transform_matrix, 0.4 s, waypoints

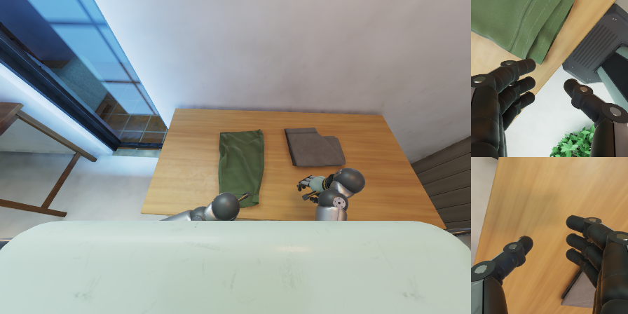R 323 -317 131, 15 7 -99, 87 46 16, 40, tips 0 -29 145, 23 28 147, 0 28 147, -23 28 147. L 254 34 124, 17 4 -99, -87 -47 -16, 34, tips 0 27 145, 23 -25 147, 0 -25 146, -23 -25 146. Base. Head 0 60. Camera 118 0 798, 50 0 -87, 0 -100 0
right matrix: -0.468 0.871 0.151 0.323 0.883 0.464 0.068 -0.317 -0.011 0.165 -0.986 0.131; gripper: 0.040; thumb: 0.000 -0.029 0.145; index: 0.023 0.028 0.147; middle: 0.000 0.028 0.147; ring: -0.023 0.028 0.147
left matrix: 0.469 -0.867 0.168 0.254 -0.882 -0.470 0.036 0.034 0.048 -0.165 -0.985 0.124; gripper: 0.034; thumb: 0.000 0.027 0.145; index: 0.023 -0.025 0.147; middle: 0.000 -0.025 0.146; ring: -0.023 -0.025 0.146
base: 0.000 0.000 0.000
head: 0.000 1.049

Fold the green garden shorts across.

right matrix: -0.059 0.995 0.084 0.319 0.998 0.056 0.034 -0.204 0.029 0.086 -0.996 0.099; gripper: 0.053; thumb: 0.000 -0.036 0.145; index: 0.023 0.034 0.147; middle: 0.000 0.034 0.147; ring: -0.023 0.034 0.147
left matrix: 0.053 -0.994 0.100 0.280 -0.997 -0.058 -0.045 0.051 0.050 -0.098 -0.994 0.097; gripper: 0.054; thumb: 0.000 0.037 0.145; index: 0.023 -0.035 0.147; middle: 0.000 -0.036 0.147; ring: -0.023 -0.036 0.147
head: -0.002 1.048
